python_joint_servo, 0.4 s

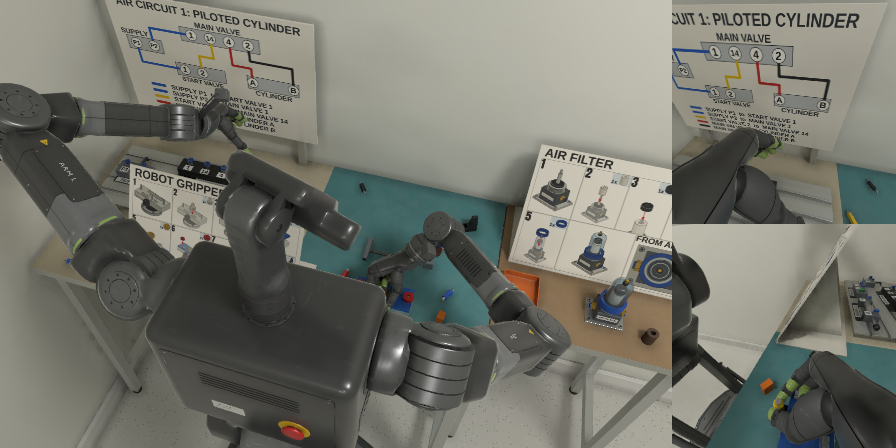R joints 44 34 -61 88 103 -85 -36, 306 -92 70, -61 -3 -79, -1 100 -3, 2, tips 19 33 124, 16 56 124, 7 45 63, -10 43 56, -22 42 51. L joints -41 124 21 111 48 -24 125, 532 303 270, 29 -51 -81, -86 -50 0, 96, tips 15 12 123, 21 -106 124, 4 -106 125, -13 -107 122, -28 -104 102. Torso joints 380. Base. Camera -355 -198 1159, 61 19 -77, 30 -95 0
right.servo_j([0.762, 0.600, -1.067, 1.536, 1.795, -1.481, -0.629])
right.gripper.move(0.002)
right.move_thumb(0.019, 0.033, 0.124)
right.move_index(0.016, 0.056, 0.124)
right.move_middle(0.007, 0.045, 0.063)
right.move_ring(-0.010, 0.043, 0.056)
right.move_little(-0.022, 0.042, 0.051)
left.servo_j([-0.721, 2.162, 0.374, 1.934, 0.846, -0.411, 2.175])
left.gripper.move(0.096)
left.move_thumb(0.015, 0.012, 0.123)
left.move_index(0.021, -0.106, 0.124)
left.move_middle(0.004, -0.106, 0.125)
left.move_ring(-0.013, -0.107, 0.122)
left.move_little(-0.028, -0.104, 0.102)
torso.move(0.380)
base.move(0.000, 0.000, 0.000)

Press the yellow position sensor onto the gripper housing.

right.servo_j([0.766, 0.605, -1.063, 1.550, 1.800, -1.488, -0.611])
right.gripper.move(0.000)
right.move_thumb(0.019, 0.048, 0.119)
right.move_index(0.019, 0.043, 0.119)
